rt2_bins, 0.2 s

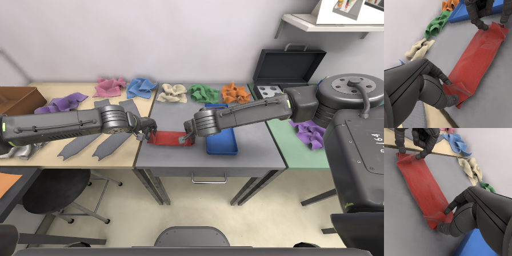R 473 9 816, 0 0 -100, 91 41 0, 11, tips 13 22 104, 13 56 105, 5 37 62, -8 34 56, -18 33 51. L 486 171 814, 0 0 -100, -90 44 0, 11, tips 13 -22 104, 13 -56 105, 5 -36 63, -8 -34 56, -18 -33 50. Base. Head 0 49. Camera 132 1 1269, 66 0 -75, 0 -100 0

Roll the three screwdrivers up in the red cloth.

0 127 128 128 128 128 128 237 128 129 128 128 125 128 128 128 128 128 128 128 128 128 128 127 128 128 128 128 128 237 128 127 128 128 130 128 128 128 128 128 128 128 128 128 128 128 128 128 128 128
